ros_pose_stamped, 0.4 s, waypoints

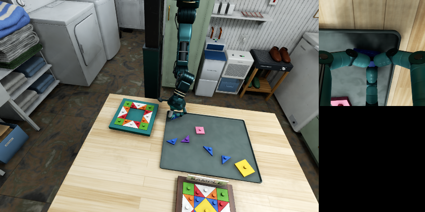R 95 -472 15, 0 0 -100, 46 89 0, 8, tips 0 -12 135, 11 6 136, -11 6 136. Base. Camera 74 -1082 732, -8 68 -73, 99 16 4
pose: {position: {x: 0.0946, y: -0.4719, z: 0.0147}, orientation: {x: 0.239, y: 0.971, z: -0.001, w: 0.001}}
gripper: {position: 0.0084}
thumb: {thumb_x: 0.0000, thumb_y: -0.0122, thumb_z: 0.1353}
index: {index_x: 0.0107, index_y: 0.0062, index_z: 0.1361}
middle: {middle_x: -0.0112, middle_y: 0.0065, middle_z: 0.1358}
base: {forward: 0.0000, left: 0.0000, turn_left: 0.000}

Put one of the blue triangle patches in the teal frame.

pose: {position: {x: 0.0847, y: -0.4729, z: 0.0442}, orientation: {x: 0.239, y: 0.971, z: -0.001, w: 0.001}}
gripper: {position: 0.0000}
thumb: {thumb_x: 0.0000, thumb_y: 0.0003, thumb_z: 0.1259}
index: {index_x: -0.0072, index_y: -0.0038, index_z: 0.1196}
middle: {middle_x: 0.0067, middle_y: -0.0035, middle_z: 0.1203}
